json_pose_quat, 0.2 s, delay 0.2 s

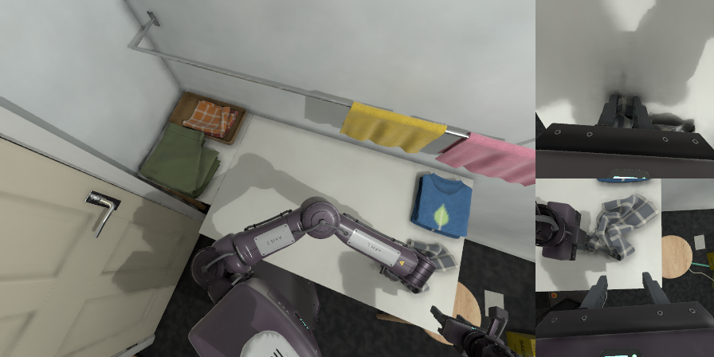R 443 -310 182, 26 14 -96, 46 -89 0, 56. L 476 -153 14, 2 -7 -100, 98 22 1, 24. Base. Camera 229 96 988, 16 29 -94, 73 -68 -9
{"right": {"position": [0.443, -0.310, 0.182], "rotation": [0.035, -0.960, -0.236, -0.145], "gripper": 0.056}, "left": {"position": [0.476, -0.153, 0.014], "rotation": [0.029, 0.624, 0.780, -0.019], "gripper": 0.024}, "base": [0.000, 0.000, 0.000]}

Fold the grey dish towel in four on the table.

{"right": {"position": [0.444, -0.310, 0.182]}, "left": {"position": [0.476, -0.153, 0.010], "rotation": [0.026, 0.625, 0.780, -0.021], "gripper": 0.015}}
